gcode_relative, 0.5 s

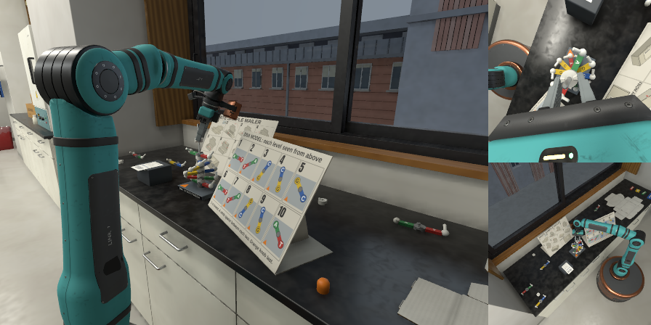R 520 369 1025, -26 25 -93, 70 72 0, 30. Base. Camera 21 -566 1231, 58 76 -28, 80 -61 -1

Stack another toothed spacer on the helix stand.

G91 G1 X-0.2 Y-0.6 Z-32.5 A0.0 B0.0 C0.0 S20.9
